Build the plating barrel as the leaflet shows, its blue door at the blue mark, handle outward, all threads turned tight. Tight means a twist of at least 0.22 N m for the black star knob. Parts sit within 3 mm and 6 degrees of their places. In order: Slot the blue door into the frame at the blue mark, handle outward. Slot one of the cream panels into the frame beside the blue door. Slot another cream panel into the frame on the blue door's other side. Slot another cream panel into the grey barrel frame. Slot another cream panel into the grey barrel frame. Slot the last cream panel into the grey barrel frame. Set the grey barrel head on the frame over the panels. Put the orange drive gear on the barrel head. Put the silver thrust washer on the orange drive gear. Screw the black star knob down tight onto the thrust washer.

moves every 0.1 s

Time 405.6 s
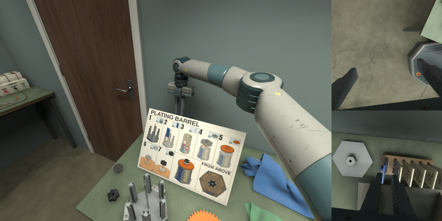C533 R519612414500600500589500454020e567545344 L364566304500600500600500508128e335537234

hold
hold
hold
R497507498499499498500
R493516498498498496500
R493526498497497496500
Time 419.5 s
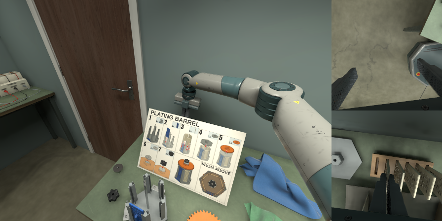C533 R526625410496600503590505456004e583551342 L364566304500600500600500508128e335537234

R502450498499500499500
R502439498499500498500
R501432497498500497500e482463498
R500429493e484460497
R498429488499501497500
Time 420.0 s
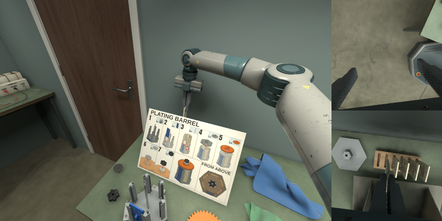C533 R526599409498600501590502456004e580538341 L364566304500600500600500508128e335538234

R496431480499502498500
R494434473499503498500
R491436467499504499500
R490439462499505500500
R488442458499506500500
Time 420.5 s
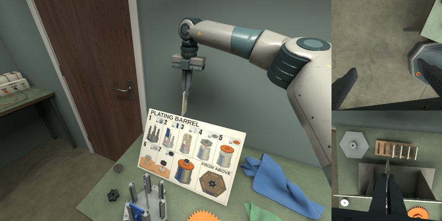C533 R523575399500600501588500452004e580523337 L364566304500600500600500508128e335537234

R487447454499506500500
R484458448500507500500e508471485
R482472441500508500500e512476486
R481488435500509501500e515482487
R480501433499509501500e514489490
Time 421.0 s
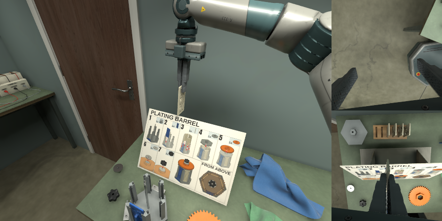C533 R515560375500600502582501442004e585511331 L364566305500600500600500508128e336537234

R480513433499509501500e512494493
R480520434498508501500e508496496
R480525434498508500500
R480526435499508500500
R480527435499509501500
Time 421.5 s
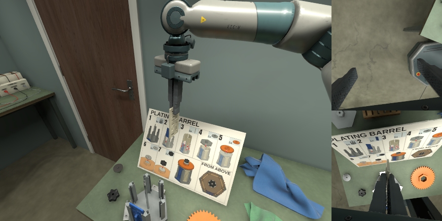C533 R506568349501600501574500433004e589508328 L364566305500600500600500508128e335537234

R480527435499509501500
R480527435499509501500e487493500
R480527435499508501500e481491500
R480526435499508501500e476490500
R480526435499508501500e472491501
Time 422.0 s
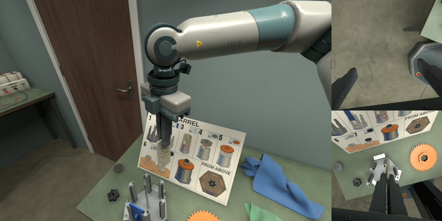C533 R499578325500600501566501425004e583504327 L364566305500600500600500508128e335537235

R480527436499509500500e466490501
R482528440499508500500e463491501
R486529454499506501500e468497503
R492528471
R497520486499502501500
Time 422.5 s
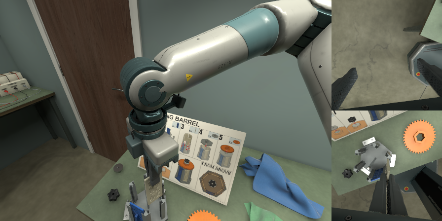C533 R492590304500600501558500419004e571501328 L364566305500600500600500508128e336537235

hold
hold
hold
hold
R500505498
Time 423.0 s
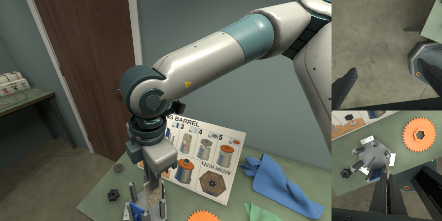C533 R492592303500600500558500418004e569502329 L364566305500600500600500508128e336537235

R500510499
R501515499
R501516499
R501518499
R501521498
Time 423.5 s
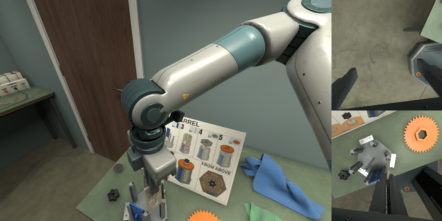C533 R491598303500600500558500418004e568505331 L364566305500600500600500508128e336537235

R501530498
R501539499e487520511
R501547499
R501549499
R502545498
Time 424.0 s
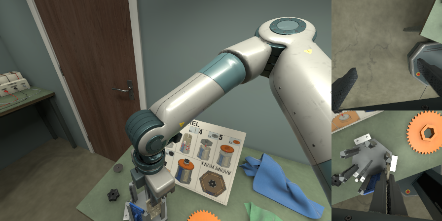C533 R491616303500600500558500418004e562514335 L364566305500600500600500508128e336537235

R502539499
R502529499
R501520499
R501511499
hold
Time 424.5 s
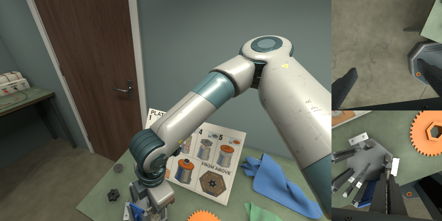C533 R492626303500600500558500418004e559522339 L364566305500600500600500508128e336537235

hold
hold
R501500499500500500516
hold
hold
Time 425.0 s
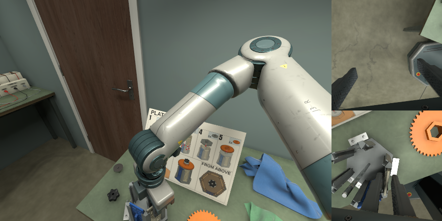C533 R492626303500600500558500418020e559522339 L364566305500600500600500508128e336537235

hold
R501493499e501493498
R501483499
R502467502
R504450506
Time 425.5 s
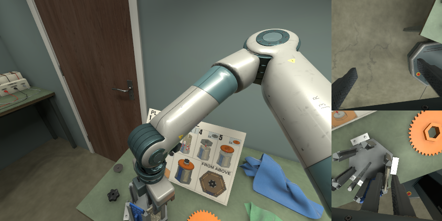C533 R492620303500600500558500418020e560519337 L364566305500600500600500508128e336537235

R508441516500498500500
R513440528500496501500e542473484
R519450541500494501500
R523461553501492501500
R526472560501491500500
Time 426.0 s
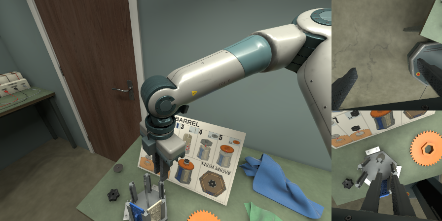C533 R496601315499600500562501422020e577510332 L364566305500600500600500508128e336537235

R527478564501491500500
R528482565501491500500e535512496
R529483565501491500500e530511496
R529483565501491500500e524511497
R528483565502491500500e519512499
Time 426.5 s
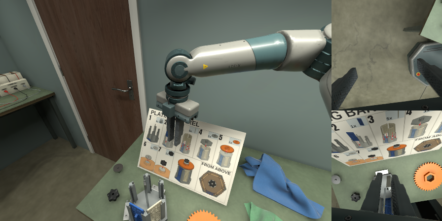C533 R508592345498600500573502431020e592515330 L364566305500600500600500508128e335537235

R528483566502491501500e514511500
R528483566502490501500
R528486566502490501500
R529492566502490500500
R528502566502491500500
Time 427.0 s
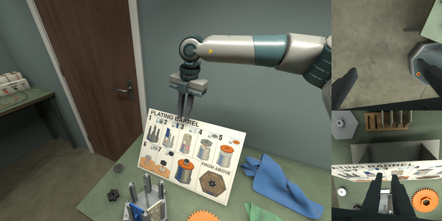C533 R519586372497600501581503442020e597520331 L364566305500600500600500508128e335537234

R527513565502491500500
R526525561501492500500e490525512
R524536557501492500500e488528513
R523544553502492500500e487531514
R521548550502493500500e485534514
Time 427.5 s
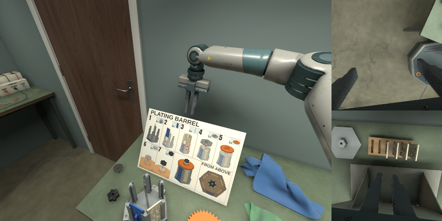C533 R528596394496600501587504451020e594530335 L364566305500600500600500508128e335537234

R517547541502494500500
R511543528
R506532515502498500500
R502519506
R501507501
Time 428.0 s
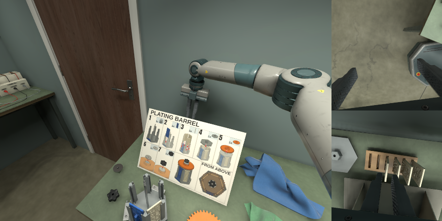C533 R533612406496600502590505456020e591540338 L364566304500600500600500508128e335538234

hold
hold
hold
R500508499
R500517499
R500527499
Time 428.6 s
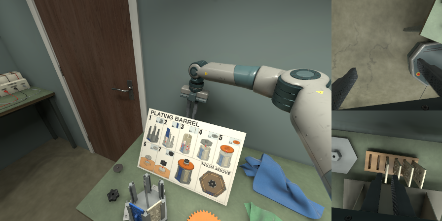C533 R533614406496600503590505456020e591542339 L364566304500600500600500508128e335538234

R500531499
R499530499
R499527499
R500519500
R500512499
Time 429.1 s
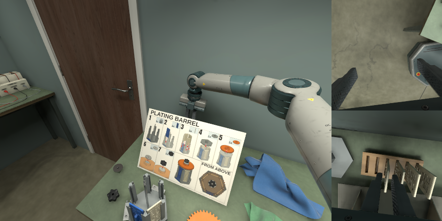C533 R532627406496600503590505456020e590548340 L364566304500600500600500508128e335537234

hold
hold
hold
R501499499500500500480
hold
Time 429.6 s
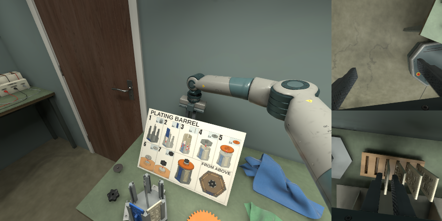C533 R532628406496600503590505456008e590549340 L364566304500600500600500508128e335538234

hold
hold
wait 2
R502489499
R502478499
R503461499
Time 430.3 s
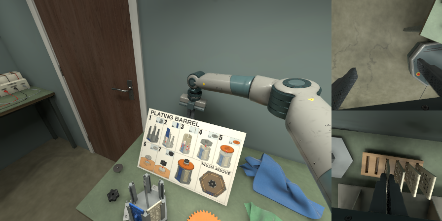C533 R532624406496600503590505456004e590548340 L364566304500600500600500508128e335537234

R502449498499500499500e493473498
R502438498498500498500e488468498
R501431497498499497500e483463498
R498428493
R495428488499498498500
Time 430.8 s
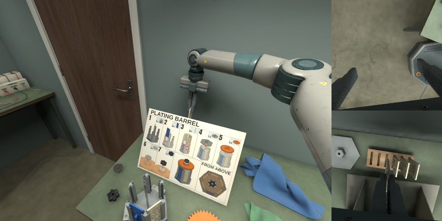C533 R532599405498600501590502456004e588534338 L364566304500600500600500508128e335537234

R490431481499497498500
R486433476499496498500
R482436470500495499500
R479439466500495500500
R477443462500494500500
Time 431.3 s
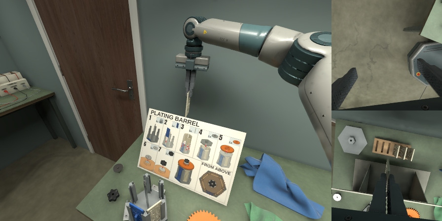C533 R525572395500600501592500462004e585520334 L364566304500600500600500508128e335537234

R475448459499494500500e490469489
R470460453499492500500e491473490
R466474447499491500500e493478491
R463490442499490500500
R462501440499490500500
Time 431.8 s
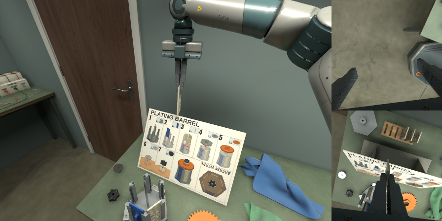C533 R512560375501600501596500473004e583509330 L364566305500600500600500508128e336537234

R461510440499491501500
R462515440499491501500
R462518440499491501500e486498502
R462519440499490501500e481497502
R462519440500490501500
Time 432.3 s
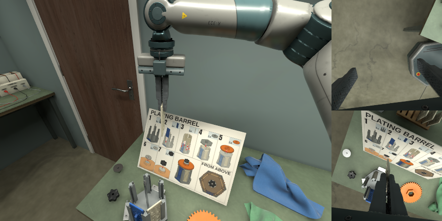C533 R496566351500600500599500486004e579507330 L364566305500600500600500508128e335537234

R462519441500490501500
R462519441499490500500
R462519441499491500500
R463523443499491500500e461499503
R464528445499491501500e460501503
